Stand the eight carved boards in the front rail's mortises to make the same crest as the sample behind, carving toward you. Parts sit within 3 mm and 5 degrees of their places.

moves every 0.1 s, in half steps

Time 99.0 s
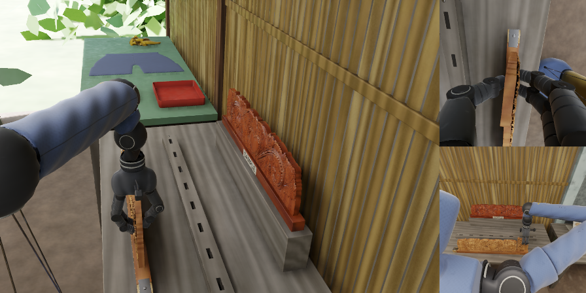C529 R453675463500600500404500473014t500479675i515516676m485514678e429569360

hold
hold
R497496505502498499500
R497498508500494497500
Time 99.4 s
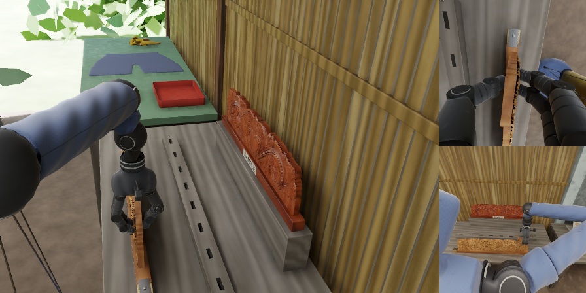C529 R453675463500600500404500473014t500479675i515516676m485514678e429569360

R495500510502492496500
R495504507500494497500t500519493
R495506504
R497508503
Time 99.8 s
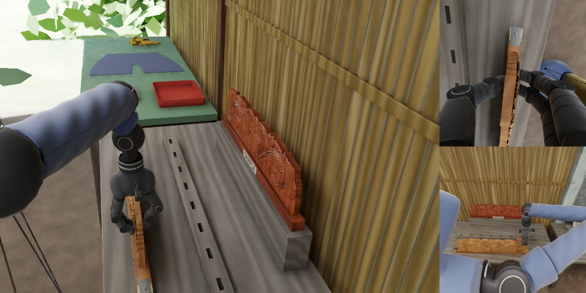C529 R452677464502600500405502469014t500479676i515516676m485514678e430569361

R497508503502500499500
R498508501
R497496500500500500500
hold
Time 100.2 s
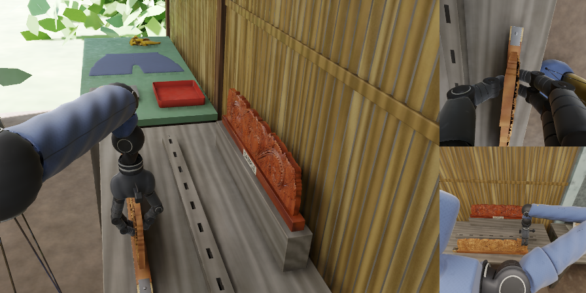C529 R453678464502600501405503469014t500479676i515516676m485514678e430570361

hold
R497496503
hold
hold
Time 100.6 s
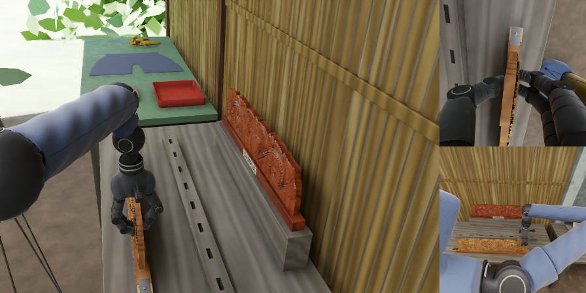C529 R452678464502600501405502469014t500478676i515516676m485514678e430570361

hold
R500496503
R500498503
R500502503
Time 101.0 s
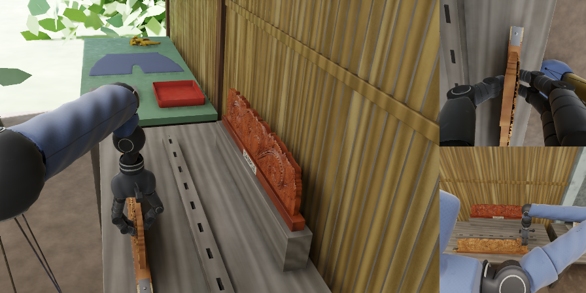C529 R453678464502600501405502469014t500478676i515516676m485514678e430570361

R498506501
R497508503
R496508501
R496508501
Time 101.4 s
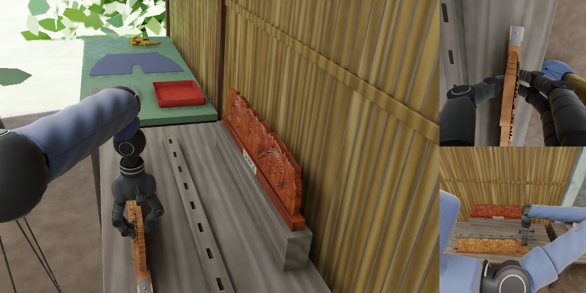C529 R453680464502600501405502469014t500478676i515516676m485514678e431571362

R497508503
R497506503
R497506503
R497508503
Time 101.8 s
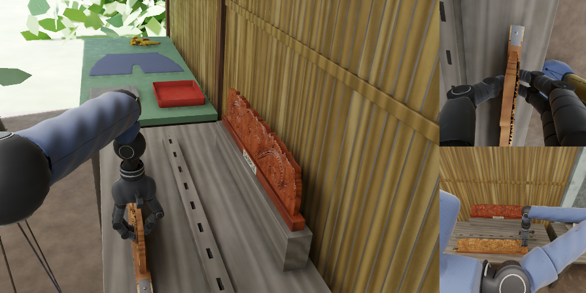C529 R453682464502600500405502469014t500478676i515516676m485514678e432571362

R497508503
R497508503
R497506503
R497496503
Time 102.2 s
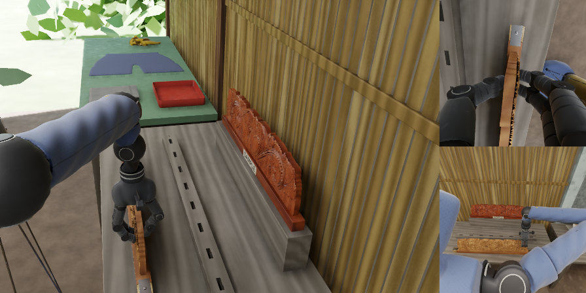C529 R453684464502600500405502469014t500478676i515516676m485514678e432572362

hold
hold
hold
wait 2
Rt500516493i500489495m500483492
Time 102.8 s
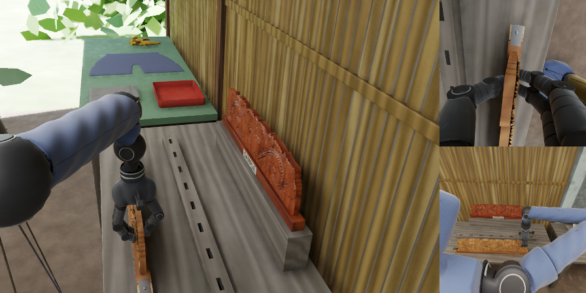C529 R453683464502600501405502469015t500478676i515516676m485514678e432572362

Rt500507497i500495498m500493497
Rt500499500i500501500m500501500
Rt500498500i500502500m500502500
Rt500499500i500501500m500501500
R497480503t500499500i500501500m500501500
R497458500t500496500i500505500m500505500
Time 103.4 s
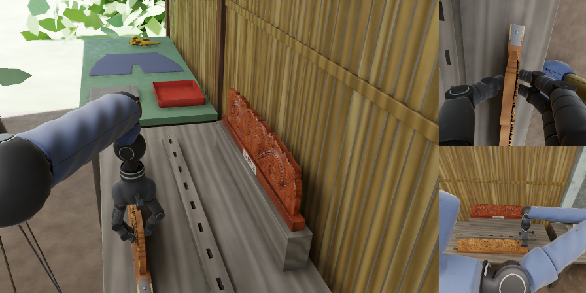C529 R453682464502600501405502469019t500476676i515518676m485517678e432572362

R497428500t500485500i500515501m500520499
R498404501t500483500i500518502m500522500e475470490
R507392502t500489500i500515502m500517500e475464490
R517400501i500509501e476456497
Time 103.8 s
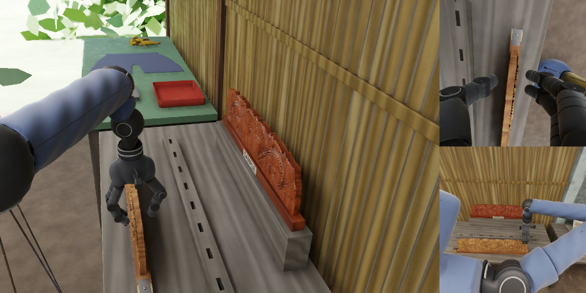C529 R453665464502600501405503469052t500460676i515534678m485536678e427566360

R537416497e479450503
R554430496e485450510
R554450496e491464511
R540466497e497478508
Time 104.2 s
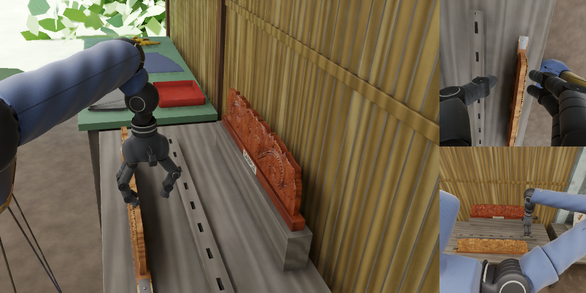C529 R463650463502600501405502468055t500460676i515538678m485538678e424555362

R521480500e497492500
R506490500e499500498
hold
hold
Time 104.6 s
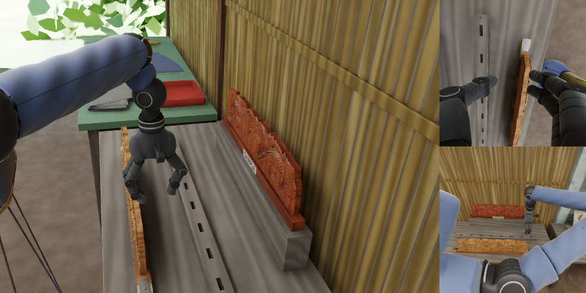C529 R466648463502600501405502469055t500460676i515538678m485538678e424554363

hold
hold
hold
hold
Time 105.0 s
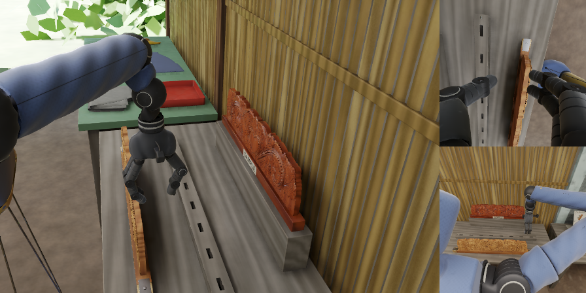C529 R466648463502600501405502469055t500460676i515538678m485538678e424553363

hold
hold
hold
hold
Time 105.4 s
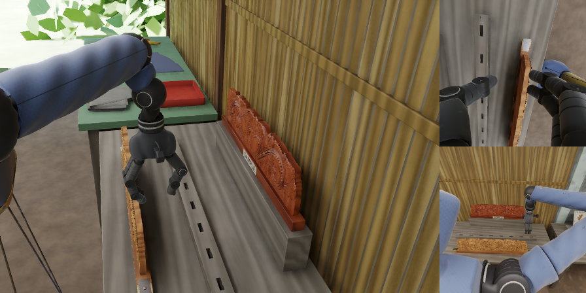C529 R466648463502600501405502469055t500460676i515538678m485538678e424553363

done
